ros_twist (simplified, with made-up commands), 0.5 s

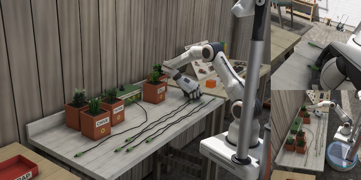R 608 -157 848, 11 -36 -93, -93 -37 3, 11, tips 25 43 154, 25 90 157, 9 62 105, -14 57 94, -30 56 84. Base. Camera -813 1206 1573, 80 -50 -33, -53 -85 0

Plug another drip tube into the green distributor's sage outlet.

twist: {linear: {x: 0.002, y: 0.000, z: 0.003}, angular: {x: 0.00, y: 0.00, z: 0.00}}
gripper: {position: 0.001}
thumb: {thumb_x: 0.000, thumb_y: 0.012, thumb_z: -0.002}
index: {index_x: 0.000, index_y: -0.013, index_z: 0.000}
middle: {middle_x: 0.000, middle_y: 0.000, middle_z: 0.000}
ring: {ring_x: 0.000, ring_y: 0.000, ring_z: 0.000}
little: {little_x: 0.000, little_y: 0.000, little_z: 0.000}
cmd_vel: {linear: {x: 0.000, y: 0.000}, angular: {z: 0.000}}
